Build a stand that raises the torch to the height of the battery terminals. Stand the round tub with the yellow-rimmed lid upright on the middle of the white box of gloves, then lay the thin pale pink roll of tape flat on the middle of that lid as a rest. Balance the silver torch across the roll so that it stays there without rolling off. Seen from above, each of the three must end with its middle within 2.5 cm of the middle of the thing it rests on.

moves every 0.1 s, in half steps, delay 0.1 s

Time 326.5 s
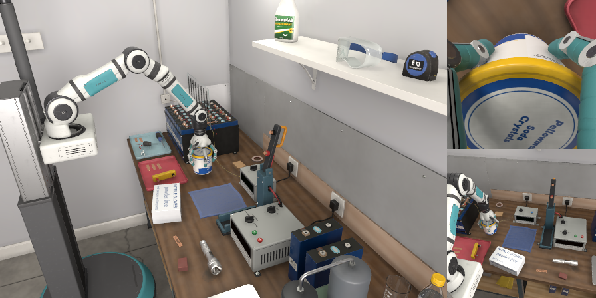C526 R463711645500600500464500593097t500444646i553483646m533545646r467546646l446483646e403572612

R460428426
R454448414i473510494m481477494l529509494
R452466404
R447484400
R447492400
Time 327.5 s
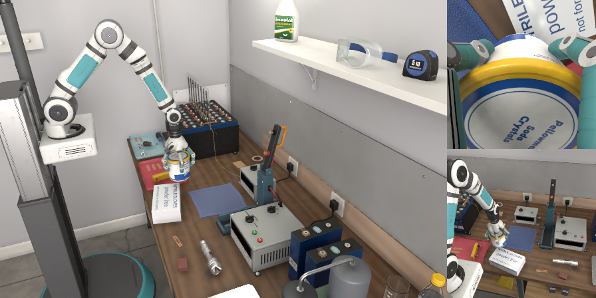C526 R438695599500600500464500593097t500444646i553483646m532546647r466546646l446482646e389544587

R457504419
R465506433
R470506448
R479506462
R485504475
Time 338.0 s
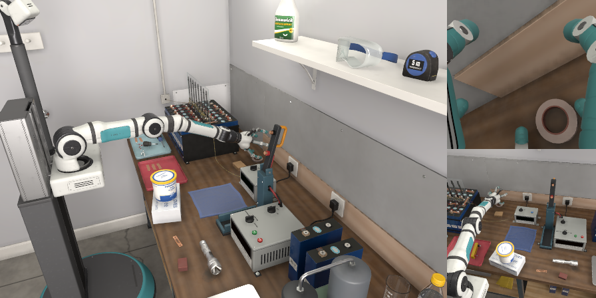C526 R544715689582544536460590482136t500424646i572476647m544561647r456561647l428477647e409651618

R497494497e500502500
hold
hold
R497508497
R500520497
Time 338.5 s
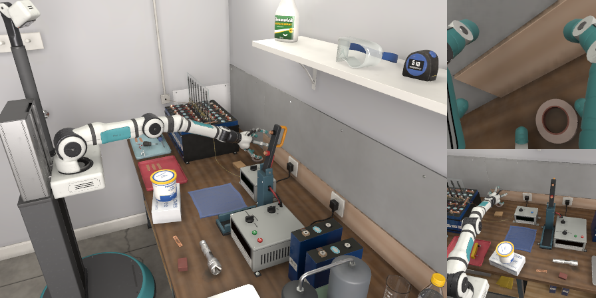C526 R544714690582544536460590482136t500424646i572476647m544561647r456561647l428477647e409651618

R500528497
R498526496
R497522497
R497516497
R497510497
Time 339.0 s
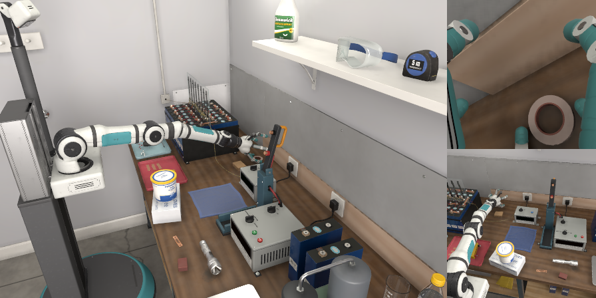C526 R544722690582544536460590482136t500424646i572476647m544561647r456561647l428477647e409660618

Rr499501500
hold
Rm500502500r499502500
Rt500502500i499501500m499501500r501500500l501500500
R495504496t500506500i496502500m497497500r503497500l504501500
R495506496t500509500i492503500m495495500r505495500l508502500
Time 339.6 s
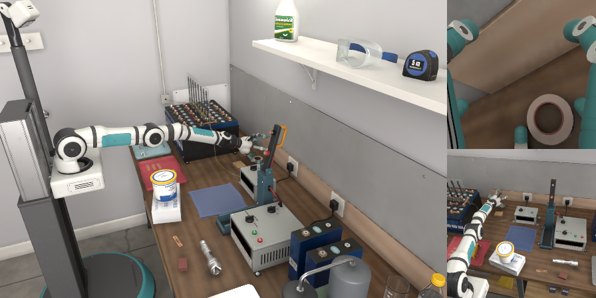C526 R544722690582544536460590482133t500425646i572476647m545560647r456559647l428477647e409663618

R494508495t500511500i490503500m493493500r506493500l510503500
R494506495t500509500i490503500m494493500r506493500l511503500
R494504495i495501500m497498500r503498500l504501500
R494502495t500503500i496501500m500501500r500501500l504502500
R494504495501500498500t500494500i497501500m497498500r503498500l503501500
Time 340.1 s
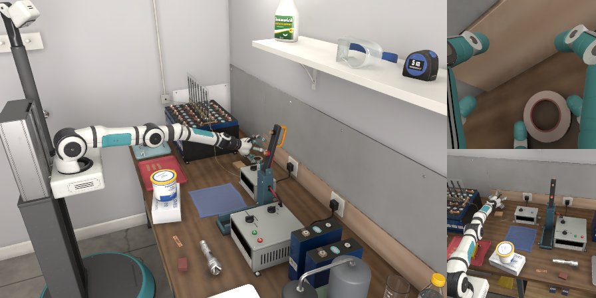C526 R543724690582544536459590482110t500437646i561480647m539550647r461550647l440480647e409663618

R494506495t500498501i491503500m493493500r507493500l509503500
Rt500504501i486505499m489488499r511488499l514505499
R495500496t500508500i487505499m489490499r511490499l513504499
R495486496t500503499i505498500m499504500r501505500l495498500
R495470496m500507500r500508500
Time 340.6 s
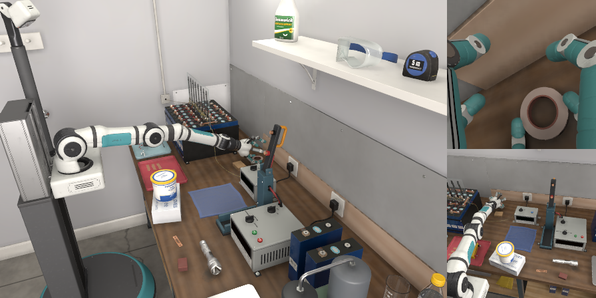C526 R543726689582544536460590482099t500439647i548484646m537542647r463542647l452484646e409663618

R494456495m500508500r500509500
R492450491t500499500i505499500m498506499r503506499
R489448488m497505499
R487454487i501500500m496503499l499500500
R489464488r504500500
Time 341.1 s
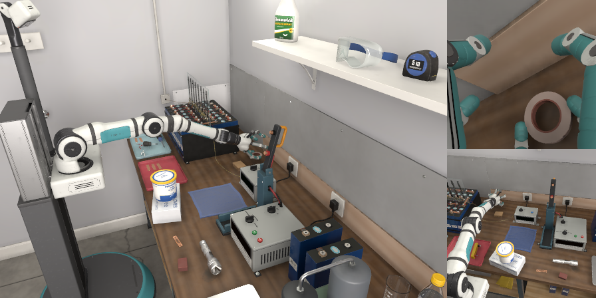C526 R542716689582544536460590482111t500439646i558481647m539552646r462553646l443481647e409648618

R492476491m495499500r504499500
R495486493m495498501r505498500
Rm495497501r505497500
Rm495496501r505496500
Rm494496500
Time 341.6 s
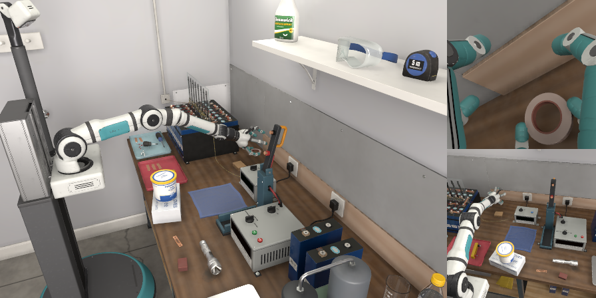C526 R541710688582544536460590482112t500439646i558481647m538553646r462553646l442481647e409641618

Rm494496500r506496501
Rr506496501
R495498496m494497500r507496501
Rm493497500
R495498496m493497500r507497500
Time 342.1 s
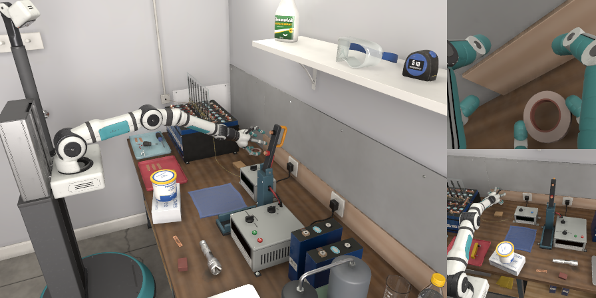C526 R541710688582544536460590482108t500439646i558481647m538550647r462550647l442481647e409640618

Rm492497500r507498500
Rm492497500r508498500
Rm492497500
R493490492500502500500r508498499
R489478488500506500500
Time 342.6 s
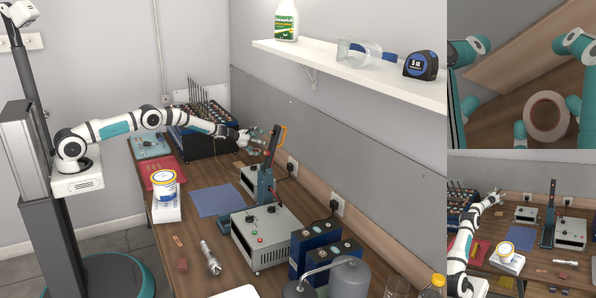C526 R541710688582544536460590482107t500439646i558481647m537550647r462549647l442481647e409640618

R483462483500508500500m491497500r509499499
R476450475500512500500
R467440468500518500500
R456432459500522500500
R446428449500524500500m490498499r510499500
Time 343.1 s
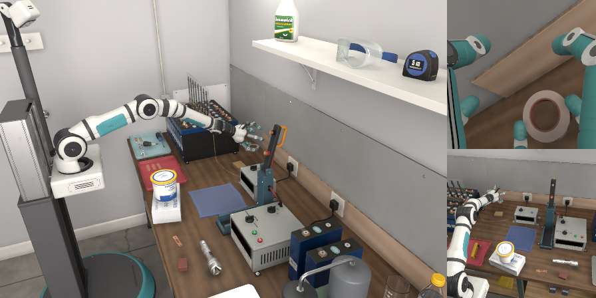C526 R535699682586544526458590487107t500439646i558481647m537549647r463549646l442481647e403620618

R439430438500526500500
R435438431502526501500
R427448428502528501500r511499500
R424460425499528502500m490499500
R424470423499528502500
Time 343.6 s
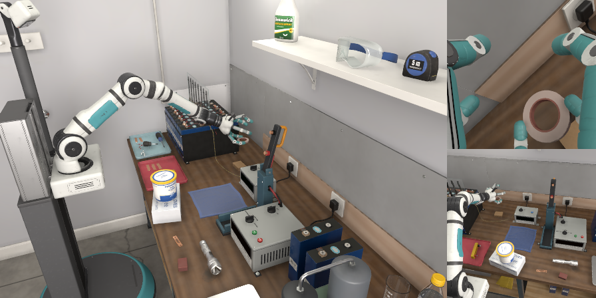C526 R518683665590543506457590498107t500439646i558481647m537549646r462550647l442481647e390596613

R423478420499528502500r512498499
R421486420500528500500m489499499r512497499
R419490419500528500500
R422492419499528502500m488499499
R422490419499530502500
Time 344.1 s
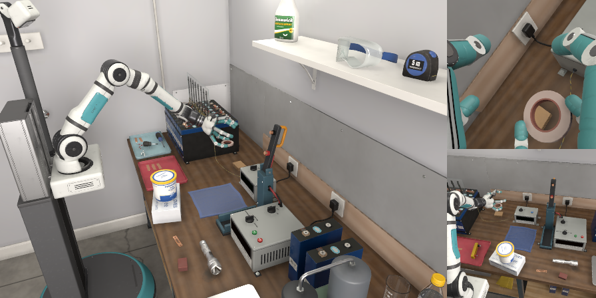C526 R499678646589543486457590507108t500439646i558481647m538550646r463550646l442481647e381585608

R421490420500530500500r512497500
R421492420500528500500
R422492419500528500500m487498500
R422492419500528500500
R422490419500530500500r513497499
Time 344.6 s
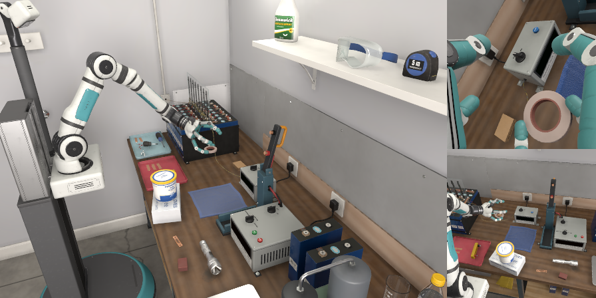C526 R478676624583543465460590517108t500439646i558481647m537550646r463550647l442481647e370576602

R422490419499530502500m486498499
R421492420499528502500
R421492420500528500500r513497499
R423492420500528500500m485498499
R423492420502528501500
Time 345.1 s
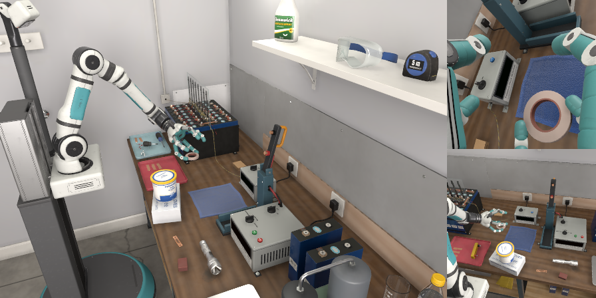C526 R457674603572543445466590527108t500439646i558481647m537550647r463550647l442481647e360570595

R423492420502528501500m485497499
R426494422500528500500
R431500429499526502500r514496499
R442506438499522502500m484497499
R452510448500518500500
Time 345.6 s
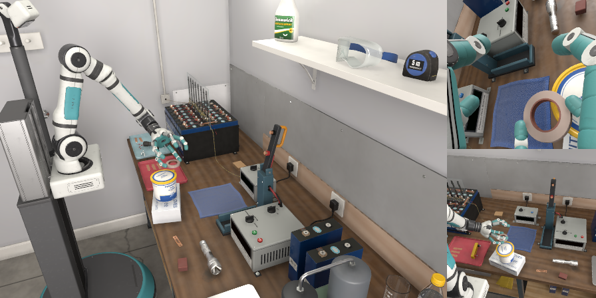C526 R437673582557544430473590534108t500439646i558481647m537550647r463550647l442481647e351566588

R463512460500514500500
R475510474500510500500
R487506484500508500500
R493502492r515496499
Rm483496499
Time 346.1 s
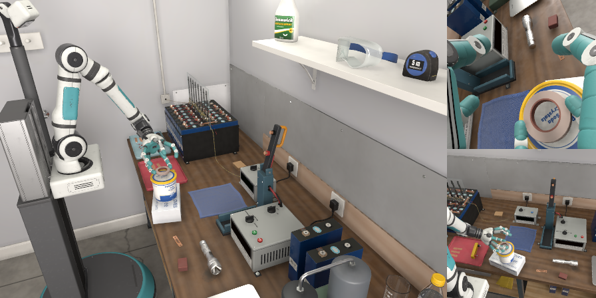C526 R428676573548544424477590537108t500439646i558481647m537550647r463550647l442481647e350565586

hold
hold
Rm483496498
Rr516496498
R501500498
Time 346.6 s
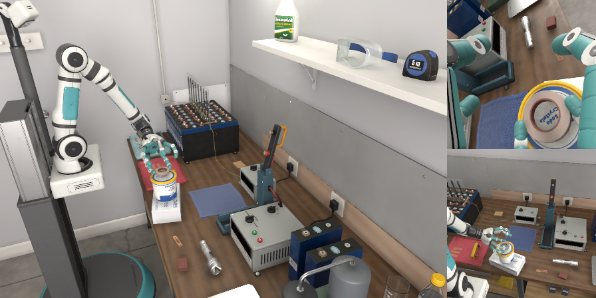C526 R427676573548544424477590537107t500439646i558481647m537550647r463550647l442481647e350565586

hold
R501500498
Rr517496499
Rm483497499
R500500497
R501508496
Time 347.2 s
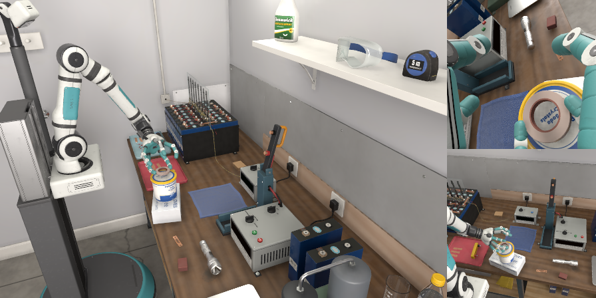C526 R428676573548544424477590537107t500439646i558481647m536549646r463550646l442481647e351565586

R503518497m482497498
R503520497r518496499
R503518497
hold
hold
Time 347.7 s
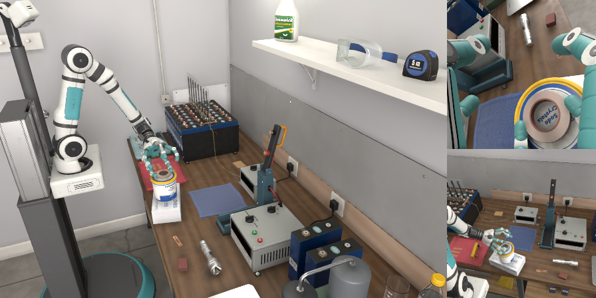C526 R428680573548544424477590537107t500439646i558481647m536549646r463550646l442481647e354567589

R500498497r519496499
hold
Rt500498500i502499500m483499499r518497499l498499500
Rt500495500i505498500m485503499r516501499l495498500
R500496497t500492500i508497500m488506500r513504500l491497500
R501494496t500490500i510497500m491510500r510509500l490497500
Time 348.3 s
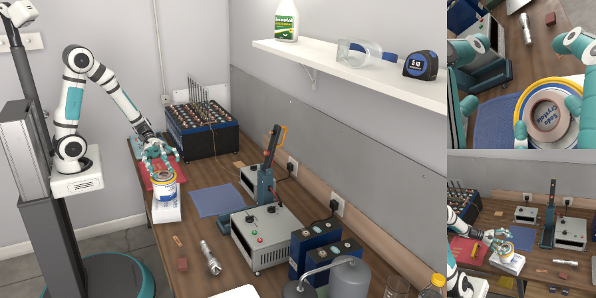C526 R429680573548544424477590537109t500437647i560481647m537550647r463550647l441481647e355567589

R501494496t500489500i511497500m494514501r507512501l489497500
R501496496t500491500i509497500m496514500r505513500
R501498496m497514500r503512500l495498500
R501500496m499513499r502512499
R501500496m500513498r501512499
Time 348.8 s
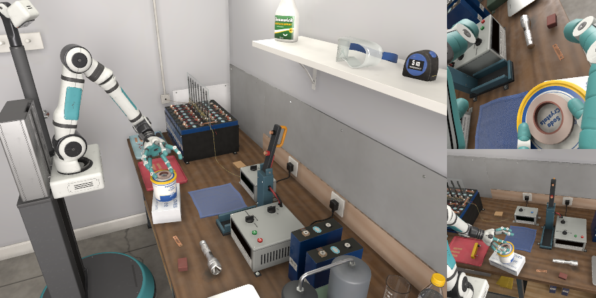C526 R429678572548544424477590537128t500423647i573476647m537558648r463559648l428477647e353566588

R501500496m501514497r500512498
R500500497m502514497r499512497
R500500497m502513497r498512497
R500500497m503513496r495509497
R500492497m506511496r494508497
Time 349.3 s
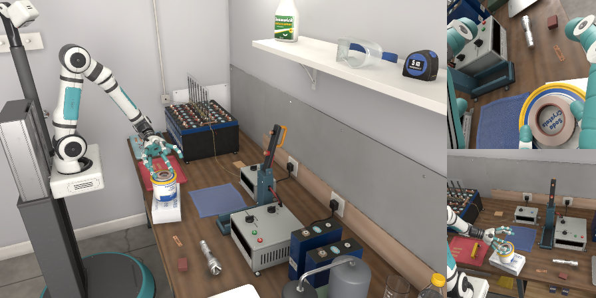C526 R429677572548543424477590537135t500422647i574476647m538563648r462564648l427476647e352566587

R498482499m507510496r493507497
R498472499m507507497r494505498
R498466499m504497500r497495501
R500468497m502491502r499492502
R500476497m500490502
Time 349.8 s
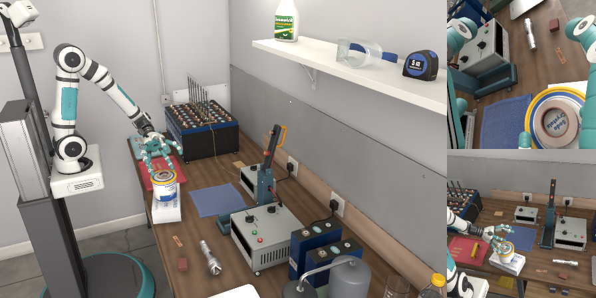C526 R429672572548544424477590537149t500422647i574476647m545573644r454570645l427476647e348564584

R500488497
R500496497
Rr500499500
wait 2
Rt500498500i506498499m501501501r499501500l493498499
Rt500494501i520494495m503504501r497505500l480494495
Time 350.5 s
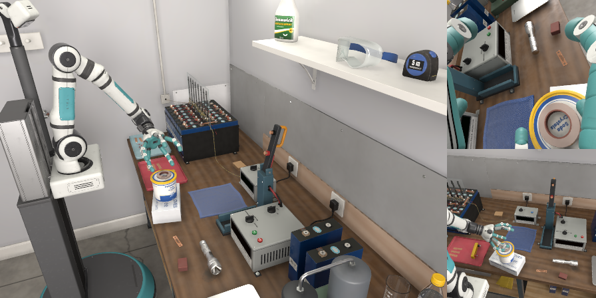C526 R429669572548544424477590537140t500422647i574476647m546563646r454563647l427476647e345564582

Rt500493501i526492491m506508501r494508500l474492491
Rt500492500i530490485m506508500r494508500l471491486
Rt500493499i522493486l478493486
hold
hold
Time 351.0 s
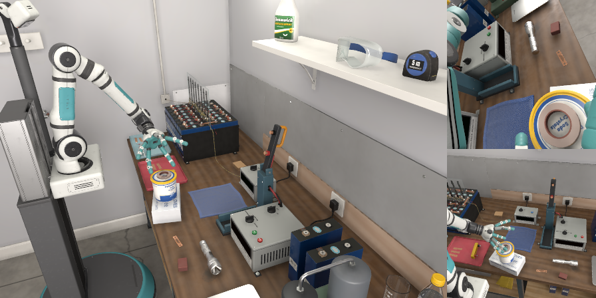C526 R429669572548544424477590537158t500410646i610464631m553573647r447573647l390464632e345564582

Rl497499497
R500498497t500502500m499498500r501499500l498499499
R505498491503502500500t500506500m497496500r503496500
R511498480507508498500t500509500m495493500r505493500
R517498470510512498500t500510500m494492500r506492500
R522498464513516497500t500510500m494492499r506492499
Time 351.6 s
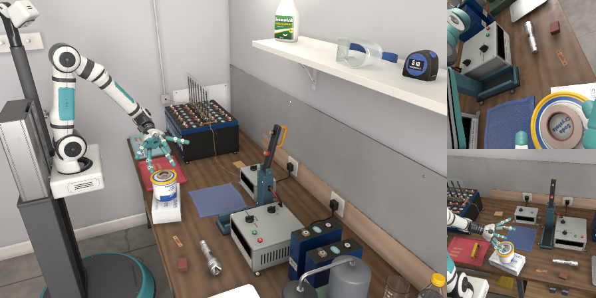C526 R430669570546545424479589540153t500415647i612464630m550568647r450568647l387463629e345564581

R528498453517520495500t500508500m494492499r506492499
R534498445518524494500t500506500m494491500r506491500
R538500441519526492500t500505500m494491500r506491500
R539502439522528492500t500506500m493491500r507491500
R539506436523528493500t500507500m493491500r507491500
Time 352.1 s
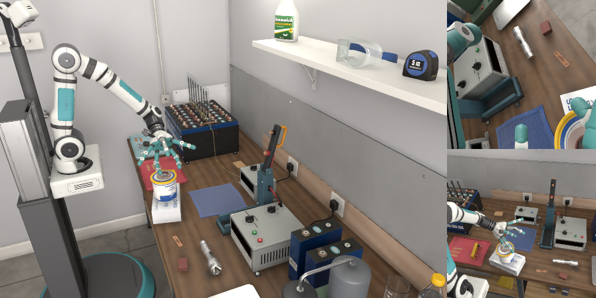C526 R438669558533555423492583555123t500428647i612464630m540555647r460555647l387463629e349564579

R540508435522528492500t500508500m493491500r507491500
R540510435522528492500t500508500m493490500r507490500
R539512436522528492500t500508500m493490500r507490500
R538516438522528492500t500508500m493490500r507490500
R538520438522530492500t500508500m493490500r507490500
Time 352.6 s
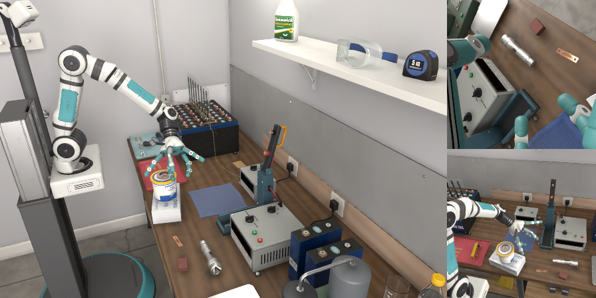C526 R449672541518569430514569571093t500440647i612464630m530542647r470542647l387463629e358566576

R538524438522528492500t500509500m493490500r507490500
R536526439522528492500t500510500m497496500r503496500
R535528441522528492500t500511500m497496500r503496500
R534532442523528493500t500511500m498497500r502497500
R533536444523528493500t500511500
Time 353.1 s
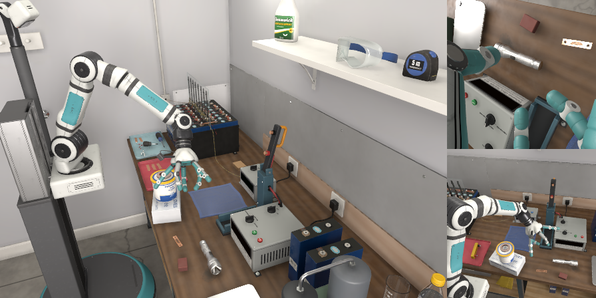C526 R458679525505581442539552576066t500454647i612464630m523531647r478531647l387463629e371571569

R531538446522528492500t500503499i500500501m497496499r503496499l501500501
R530542447522528492500t500501500i501500500m499499500r500499500l500501500
R529544449522528492500t500502500l500501500
R527546450522528492500t500505499i499500501m499498499r501498499l501500501
R526548452522530492500t500501500i499500500m501501500r500501500l499499498
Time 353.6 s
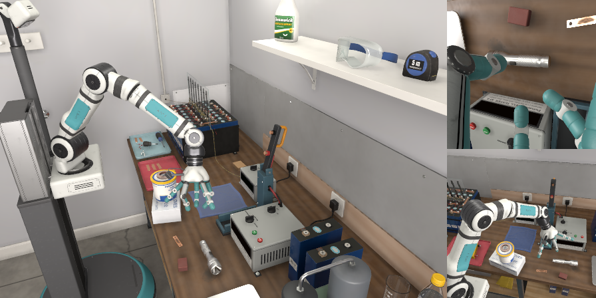C526 R467691511497592461562533572055t500462647i613464629m520527646r480527646l389464631e385581559

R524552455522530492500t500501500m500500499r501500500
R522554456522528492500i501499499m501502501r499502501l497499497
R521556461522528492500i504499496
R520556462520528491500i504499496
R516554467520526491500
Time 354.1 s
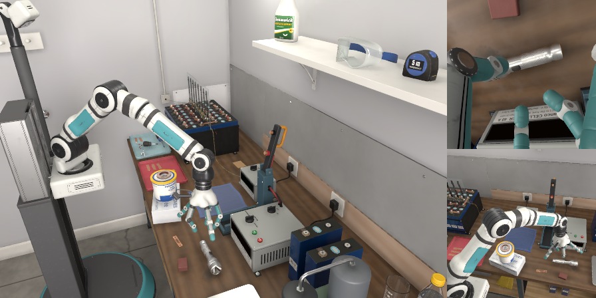C526 R474706499495598481581515557054t500465646i611464631m521528647r480528647l390464632e395594546

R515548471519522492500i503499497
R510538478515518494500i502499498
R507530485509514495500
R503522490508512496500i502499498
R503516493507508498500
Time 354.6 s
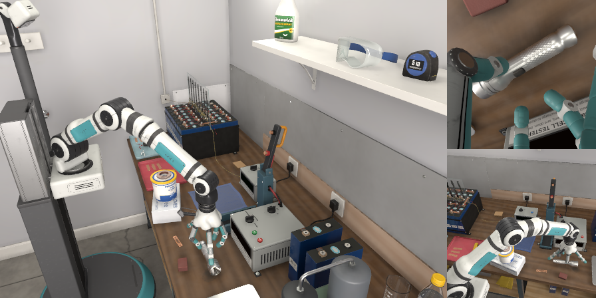C526 R479719492499600498592502540054t500465646i611464631m521529647r479528647l388464630e401608536

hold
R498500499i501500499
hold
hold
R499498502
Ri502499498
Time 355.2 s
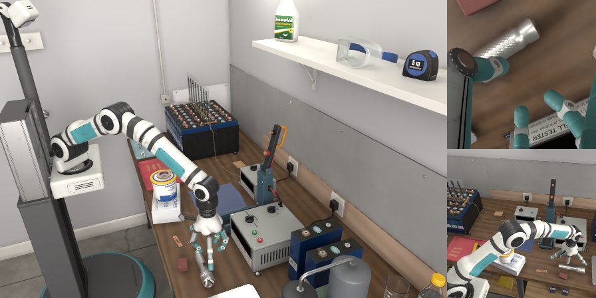C526 R479721492500600500593500538054t500465646i611464631m521529647r479528647l388464630e401609535

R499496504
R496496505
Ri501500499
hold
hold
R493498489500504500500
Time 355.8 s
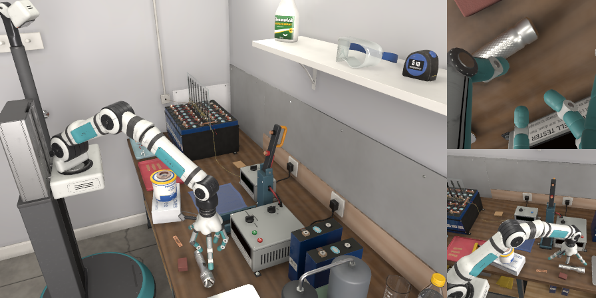C526 R479720492500600500593500538054t500465646i612464630m521529647r479528647l388464630e401609535

R487500474499506502500
R480502458499506504500
R475504451498506506500
R477514453496506505500
R481528464497506503500i502499498
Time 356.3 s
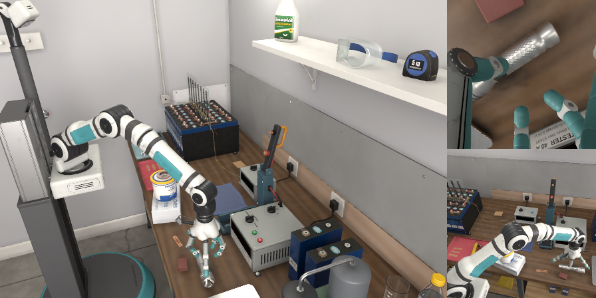C526 R475722483496600499594504533054t500465646i611464631m521529647r479528647l388464630e400612531

R489538478
R493542492
R497536500
R497526503
R499512502
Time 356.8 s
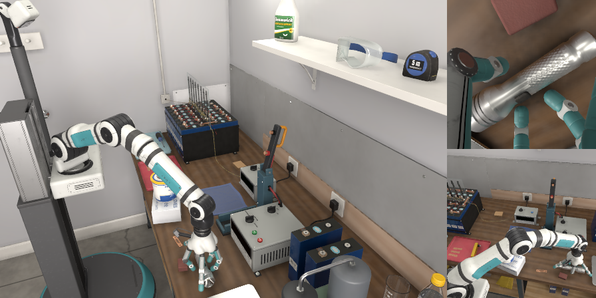C526 R473731479495600499595505531054t500465646i613463629m521529647r479528647l388464630e402618528

hold
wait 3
Rt500501500m499498500r501498500l499500499
Rt500505500m497495500r503495500
Rt500508501m495492500r505492500
Rt500510501m493491500r507491500
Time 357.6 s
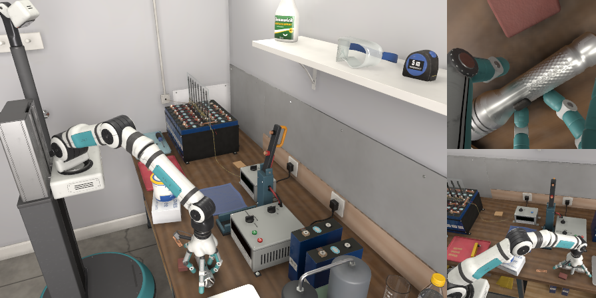C526 R473733479495600499595505531051t500466646i613463629m520527647r480527647l389464631e402619528

Rt500511500m493490500r507490500
Rt500506499m496495499r504495499
Rt500506499m496494499r504495499
Rt500505498i499500501m497496498r503496498
Rt500511494i497501503m494492495r506492495l501500500
Rt500516491i494502506m492488492r508488492l504501503
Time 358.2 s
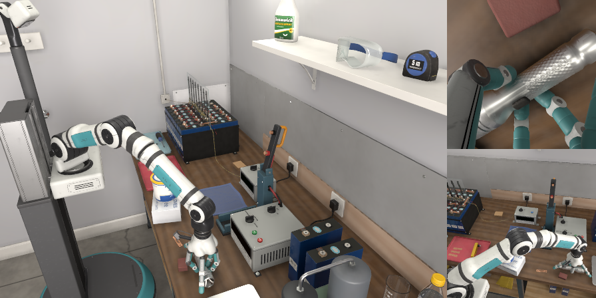C526 R473733479495600499595505531029t500477647i613463629m513518648r487518648l390464632e402619528

R497494500t500516491i492503507m492488492r508488492l506502505
R499482502i493502506l505502504
R497470503i494502505m493489494l503501502
R495454509i494502505r507488494
R490438515t500516492m494489494l500499500
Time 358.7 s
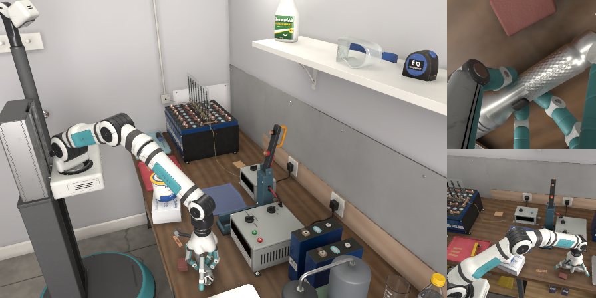C526 R473730479495600499595505531026t500479646i604466637m512517646r488517646l401468641e401617528

R486422527
R481414536
R475408547
R472406554502500501500
R471404559
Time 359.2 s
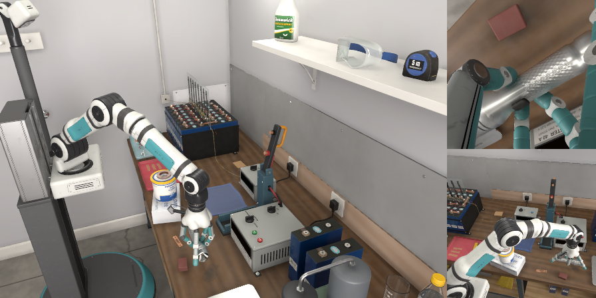C526 R468709488496600498595505531026t500479647i600467640m512517646r488517647l400467640e395600535

R470408563r506487493l500501500
R465414569
R463424578
R458434584m495488494l501501501
R455446590502500501500l503501501
